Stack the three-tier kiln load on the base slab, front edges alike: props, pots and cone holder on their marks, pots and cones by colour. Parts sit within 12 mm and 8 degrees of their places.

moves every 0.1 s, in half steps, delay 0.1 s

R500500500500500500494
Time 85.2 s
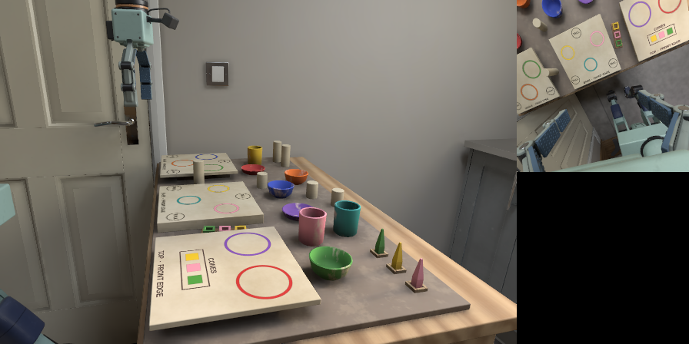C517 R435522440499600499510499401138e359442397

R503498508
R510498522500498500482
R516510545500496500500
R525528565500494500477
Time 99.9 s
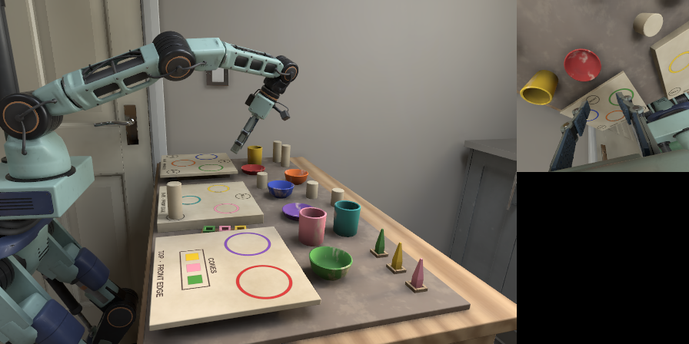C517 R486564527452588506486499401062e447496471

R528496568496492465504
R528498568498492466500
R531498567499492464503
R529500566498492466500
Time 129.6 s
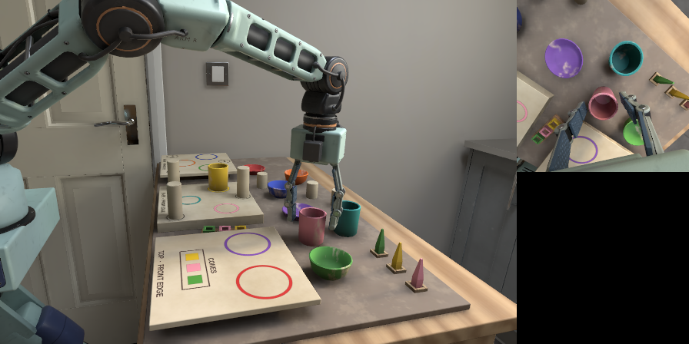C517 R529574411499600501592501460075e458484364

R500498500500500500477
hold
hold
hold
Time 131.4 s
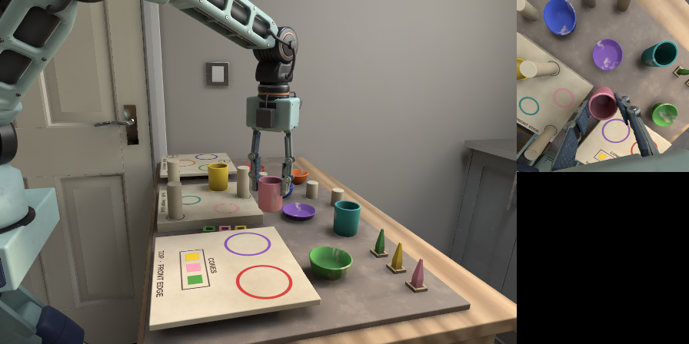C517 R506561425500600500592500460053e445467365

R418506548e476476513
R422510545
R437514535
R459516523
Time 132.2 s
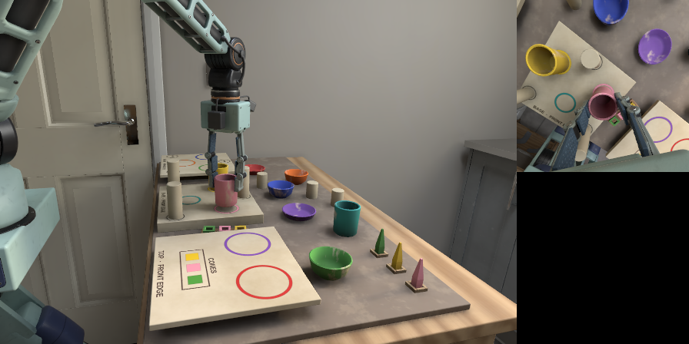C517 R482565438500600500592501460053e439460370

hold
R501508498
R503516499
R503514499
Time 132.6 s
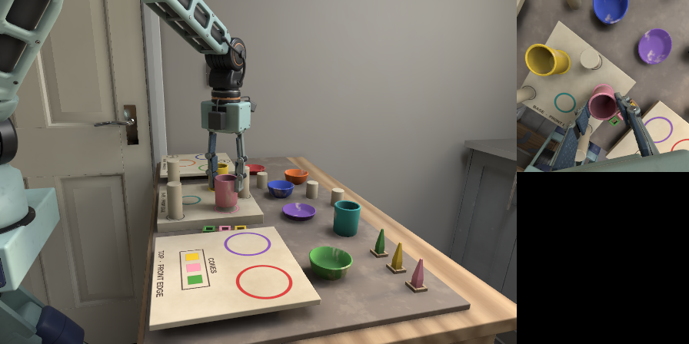C517 R482566438499600500592501460053e439461370

R500508500500500500513
hold
hold
hold
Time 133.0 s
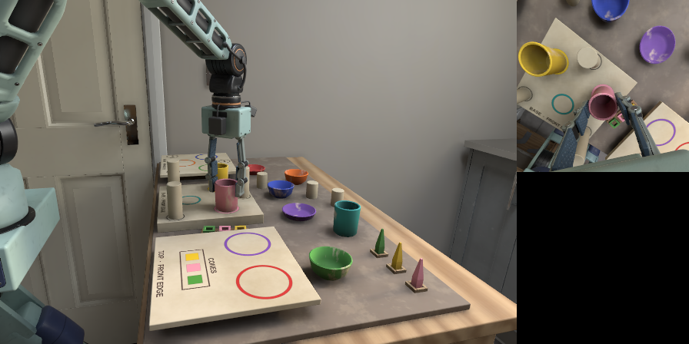C517 R482568438499600500592501460061e440461370

hold
hold
R500478500
R502452501
R510434498e482486492
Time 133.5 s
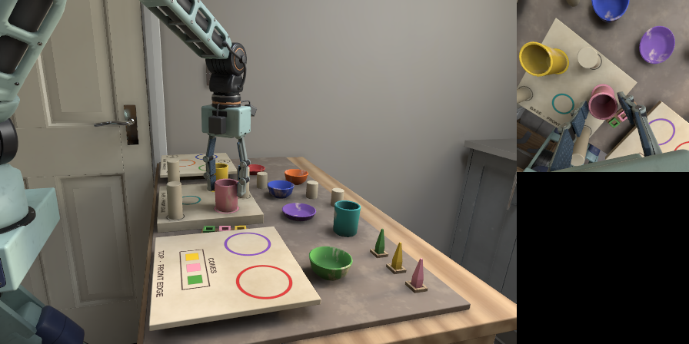C517 R483566438499600500592501460067e439461370

R526434492500502500500e487492490
R553458485503506499500e506508492
R578486479505510498503e527524490
R594508473505512498500e542536491
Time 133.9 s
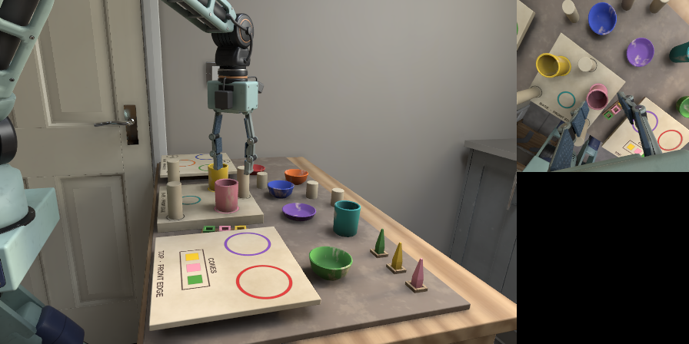C517 R488553437500600501591501459067e437459369

R599514473505510498503
R600516476504510495500
R600516474504512495500
R599516473504512495500
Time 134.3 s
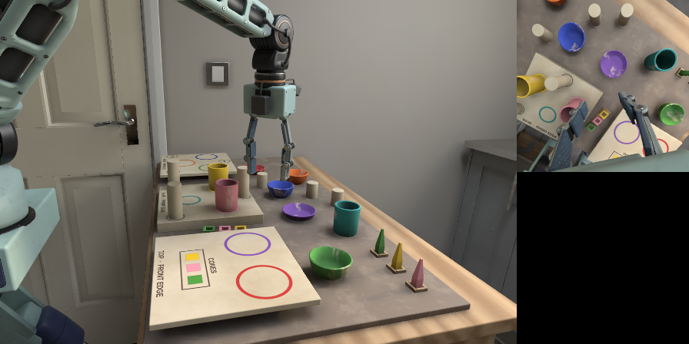C517 R509556431501600505587502451071e446468367

R599514473504512495500
R598514475505512494500e543552507
R599516473505512494503
R595516476505510494500
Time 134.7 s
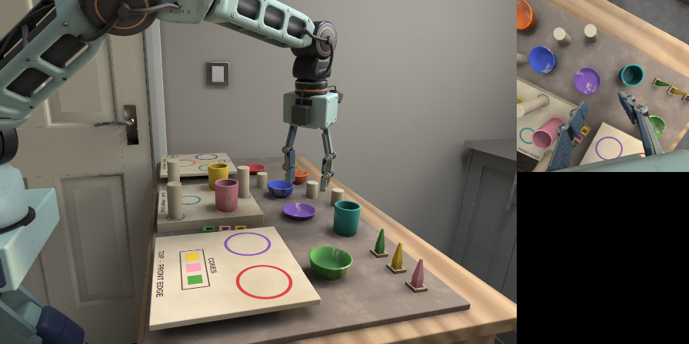C517 R530559425504600509582502443071e456479369

R584516482503508495500
R559520488503506495500
R531522495502504496500
R512512499
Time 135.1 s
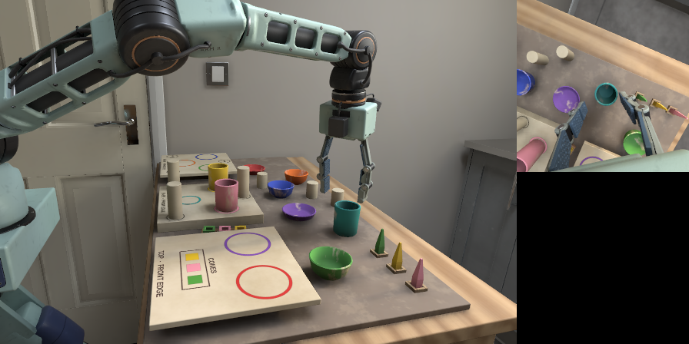C517 R548563421507599511579502439074e464491374

R504504502
hold
hold
hold
R501514503
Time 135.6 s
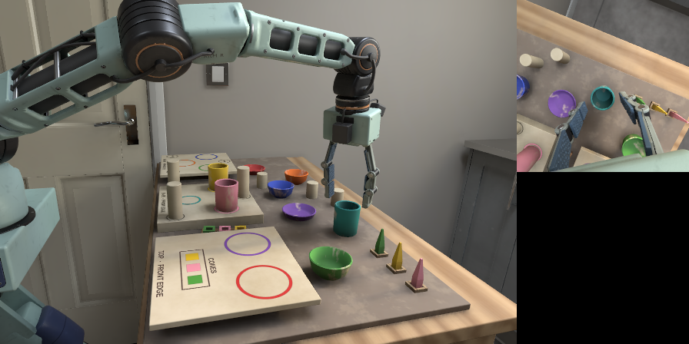C517 R549565420508599511578501438074e465492374

R502528505
R502538505
R503538504
R503530504
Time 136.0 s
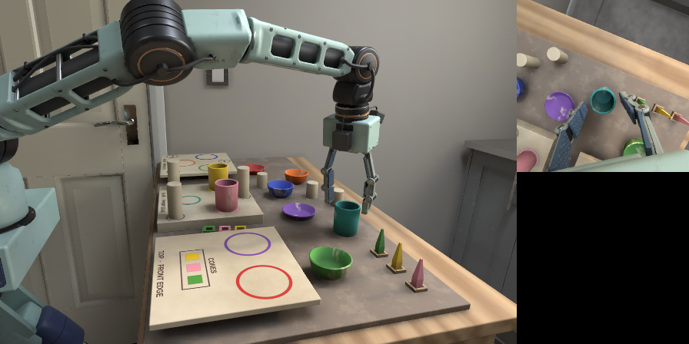C517 R550570421508599511578501438074e465493375

R501516503
R500506500
hold
R500500500498500499479
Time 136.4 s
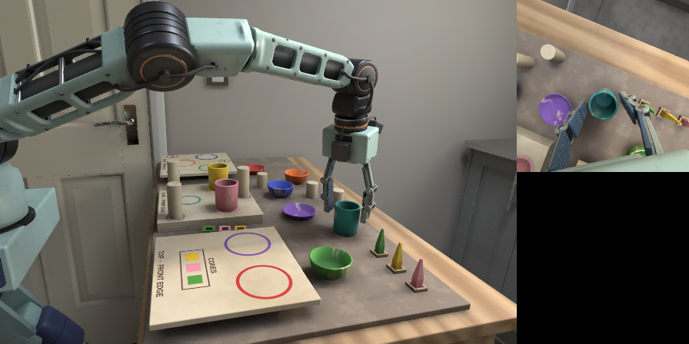C517 R550574422508599511578501438074e466495375

R500500500
R500500500500500500500
R500500500
R500500500500500500497
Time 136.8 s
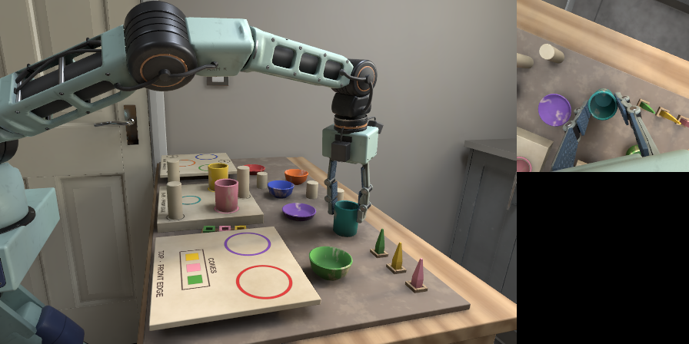C517 R550575422508599511578500438053e466495375

hold
hold
R492478503500500500496
R481456507500500500508e487476490
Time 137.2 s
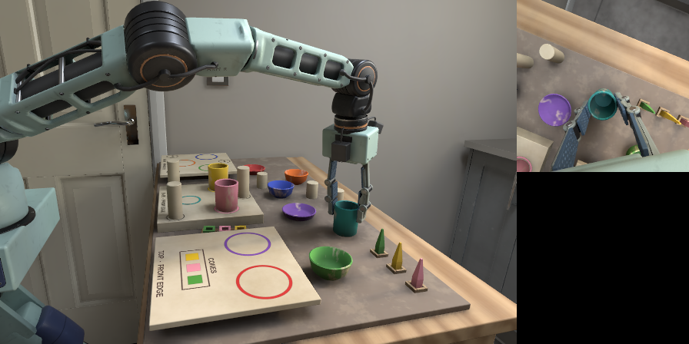C517 R550575422508599511578500438053e466495375

R454440514
R429442520
R411444525
R405454529
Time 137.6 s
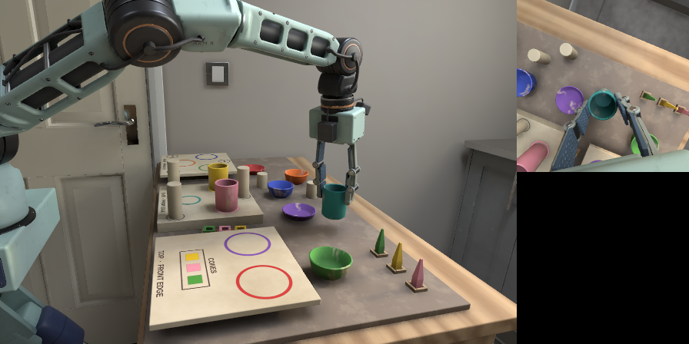C517 R541564424509599510578500438053e460484371

R402460530
R402464530e447442486
R402466530e448448489
R401468529
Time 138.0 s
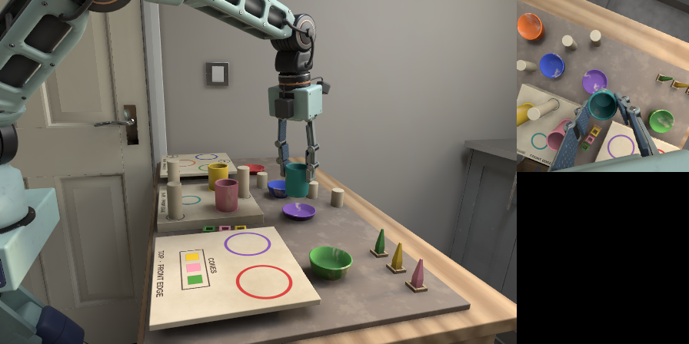C517 R520554431509599510578499438053e448469367

R400470531
R400472531
R397474532
R397478532e437460508
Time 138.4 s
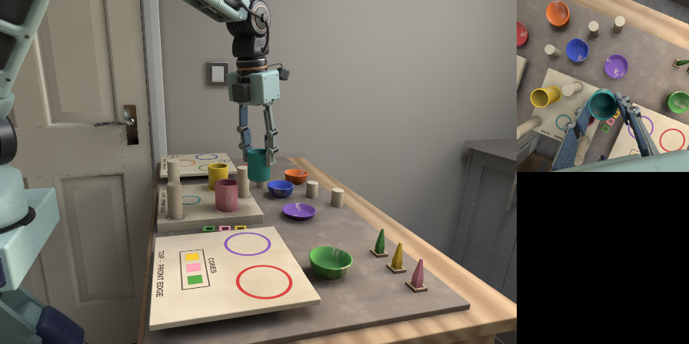C517 R498548437509599511578499438053e433457367

R397488532
R400498531
R400514531
R405534529
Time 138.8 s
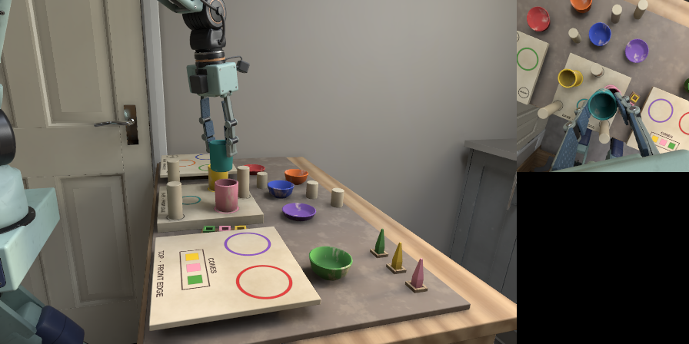C517 R476545444509599511578500438053e418448370

R425560524
R445576519e515504516
R469572510
R485558504
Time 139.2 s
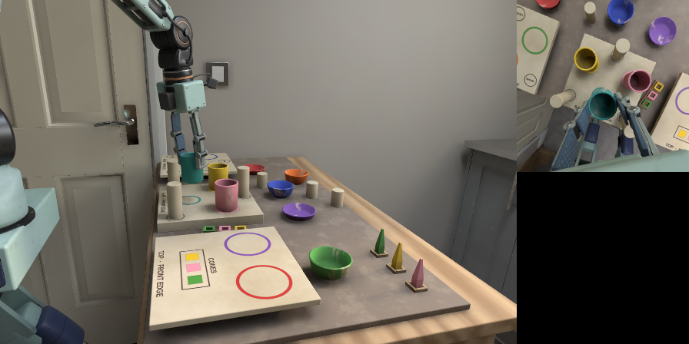C517 R459557449509599510578499438053e413446375

R495530502
R500510500
hold
hold
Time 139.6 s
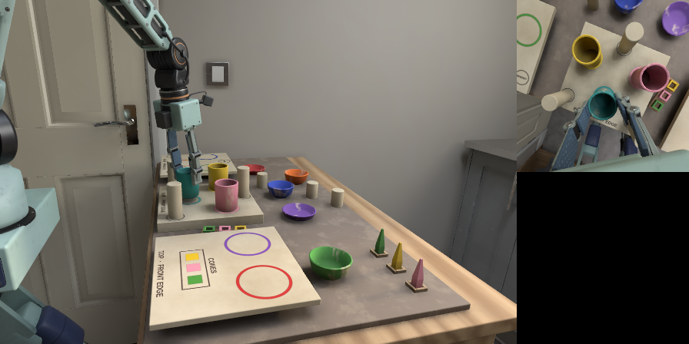C517 R457565450508599511578500438053e417447377

hold
R500498500
hold
R500498500
R502498501
hold
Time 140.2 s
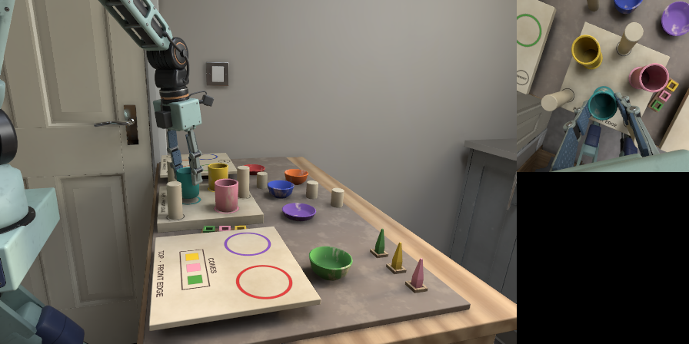C517 R457565450508599511578500438053e417447377

hold
hold
R500508500
R500516500
R500516500
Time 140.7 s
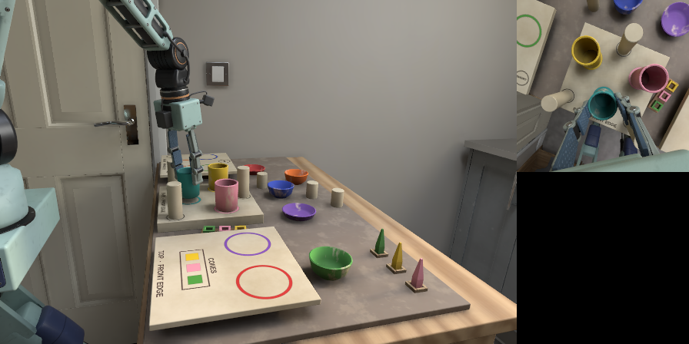C517 R457565450508599511578500438053e418447377

R500508500500500500514
R500504500
hold
hold
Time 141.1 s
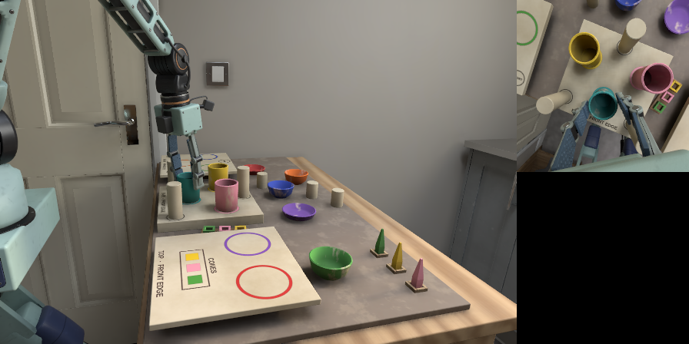C517 R457568450508599511578500438066e419448378

hold
hold
R499476497
R496452498499500497497
R491442515495496491500
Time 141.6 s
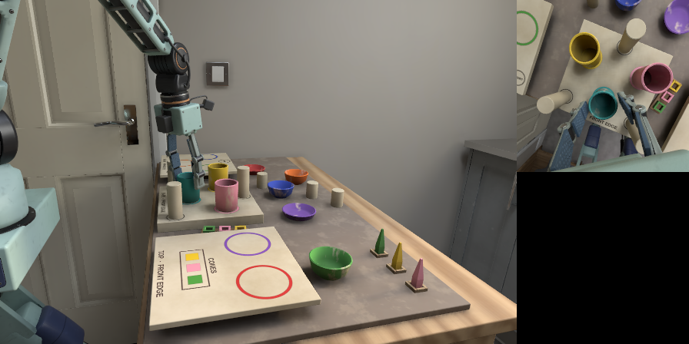C517 R457566450508599511578500438067e418447377

R489444539492492483492
R487444560490490473500
R485448570488490468495
R481458573487488465500
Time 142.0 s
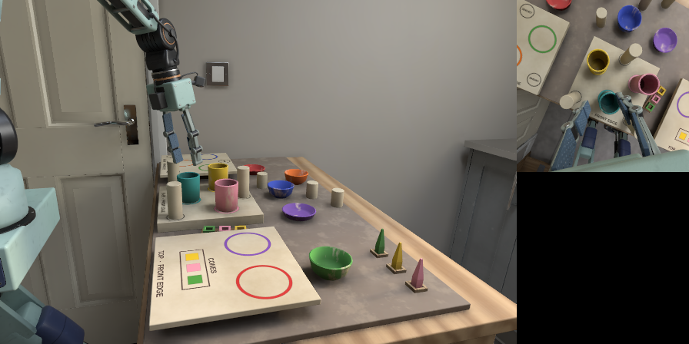C517 R455553457520598506581487442059e406443383

R473470571487488465495
R462486566487488465500
R450502565487486465495
R441518561487486465500
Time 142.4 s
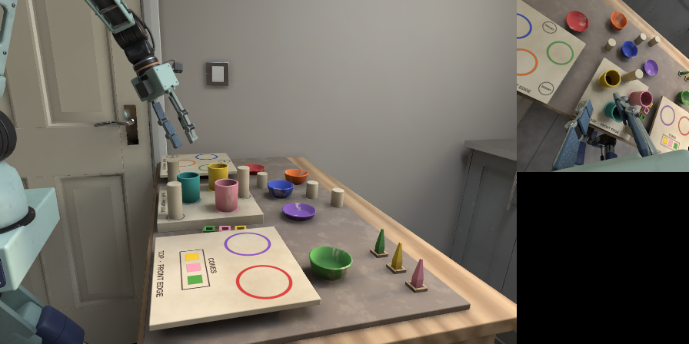C517 R450547472544590500578461452049e407444394

R432530556488486464495
R425542553490486464500
R421548551489484466495
R424550555489486466500e489574638
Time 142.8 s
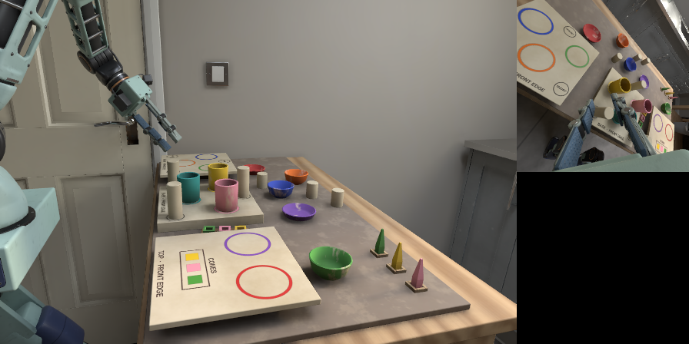C517 R436553484567574497569437464040e413452416

R430548560489488466496e472586637
R437548565487488465500
R444544569487490465496
R451542572487490465500e407590596
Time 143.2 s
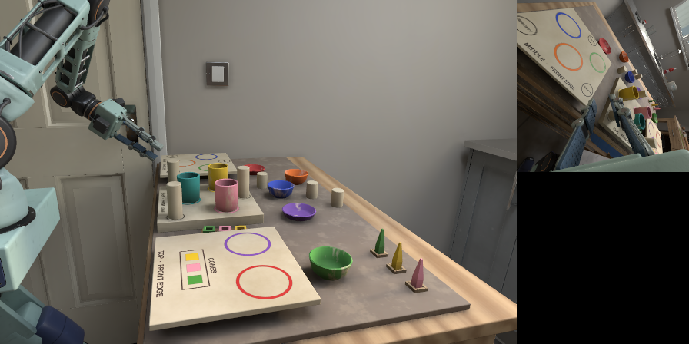C517 R421563497584554498552418476031e407470445

R458540575487490465497e381582575
R464536582487492465500e373586560
R471534586487492465496e375594546
R477534587487490467500e383606534
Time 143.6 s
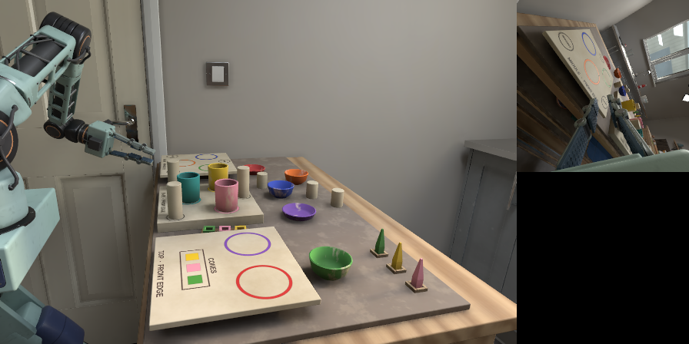C517 R411572513596529499529405488024e383490463

R478534585487490467500e395618522
R485532570490490473500e432610514
R493528552493492481500e465588508
R503516528495494491500
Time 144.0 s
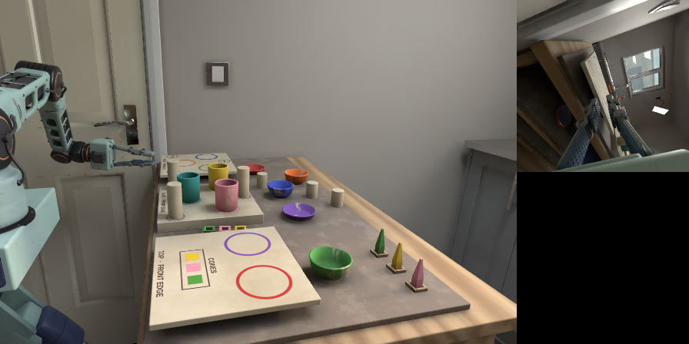C517 R407579530600505502505400498019e362516469

hold
hold
hold
hold
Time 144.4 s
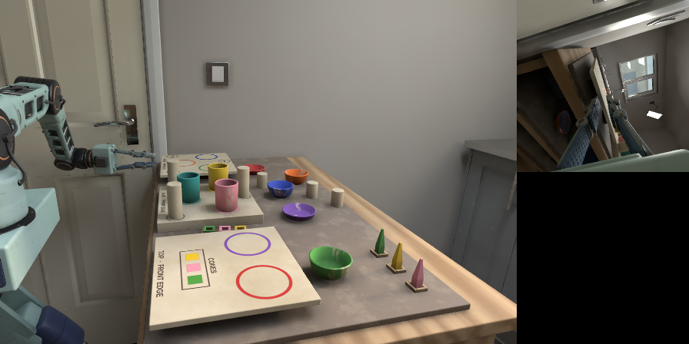C517 R407581534600501504501400500019e361522469

R500502500
R503502499
R513504501
R525504503
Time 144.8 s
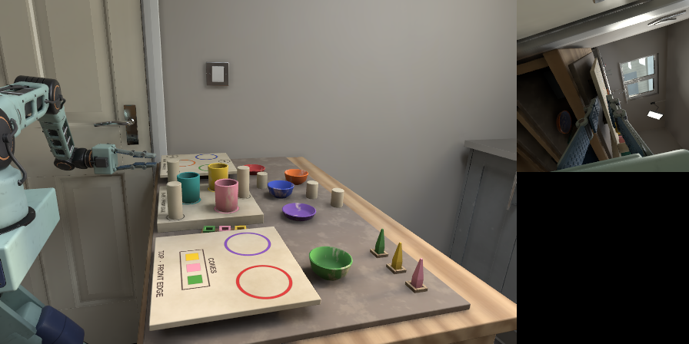C517 R407582534600501505501400500019e361521469

R532504502
R535502501
R535500501
R535500501
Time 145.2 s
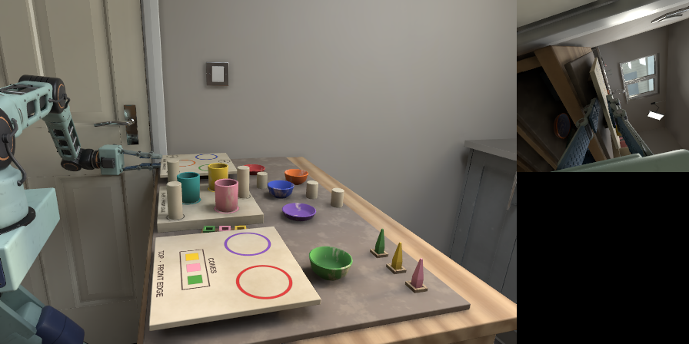C517 R413582534600501505501400500019e364521470

R535500501
R534500503
R530502503
R523502502
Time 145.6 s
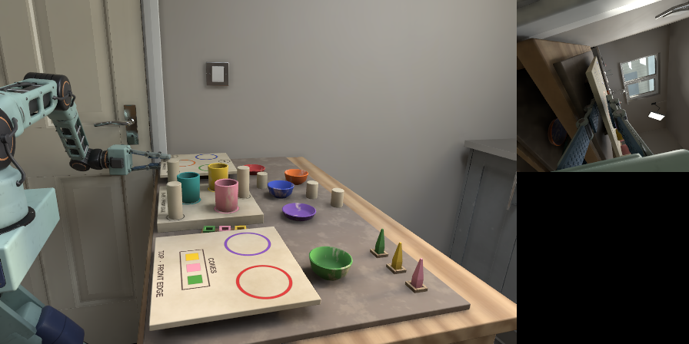C517 R420582534600501505502400500019e367519471

R513502500
hold
hold
R501502498501502498481
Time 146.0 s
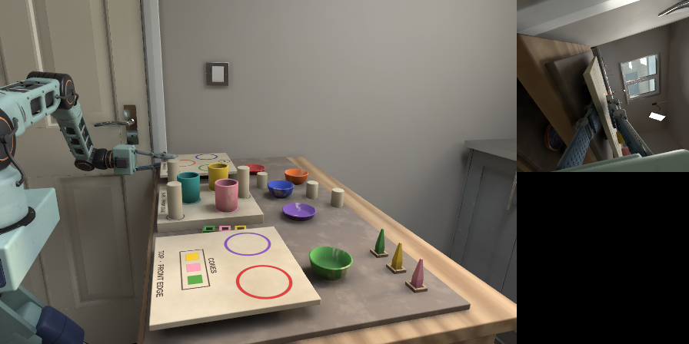C517 R424582535600502505502400500019e369518471

hold
hold
R499498502
hold
